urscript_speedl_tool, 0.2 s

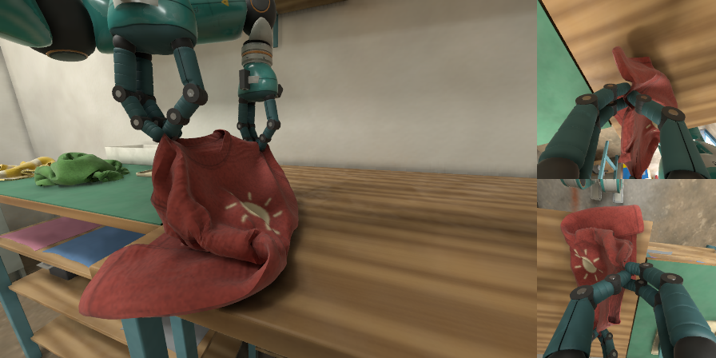R -122 -5 227, 0 100 -1, -99 0 15, 0, tips 0 -3 141, 12 6 144, -12 -1 142. L -22 21 389, 0 100 -1, 77 0 -64, 0, tips 0 9 145, 12 -3 146, -12 -3 146. Base. Head 18 14. Camera 143, 0 24 97, 100 0 0

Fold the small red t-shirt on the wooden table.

speedl(in_tool([-0.005, -0.035, -0.092, 0.00, -0.02, 0.07]), a=5) # right
rq_move(255) # right
set_thumb([0.000, 0.000, 0.000]) # right
set_index([0.000, 0.000, 0.000]) # right
set_middle([0.000, 0.000, 0.000]) # right
speedl(in_tool([0.013, -0.005, -0.072, 0.00, 0.00, -0.25]), a=5) # left
rq_move(255) # left
set_thumb([0.000, 0.000, 0.000]) # left
set_index([0.000, 0.000, 0.000]) # left
set_middle([0.000, 0.000, 0.000]) # left
set_base([0.000, 0.000, 0.00])
set_head([0.00, 0.00])
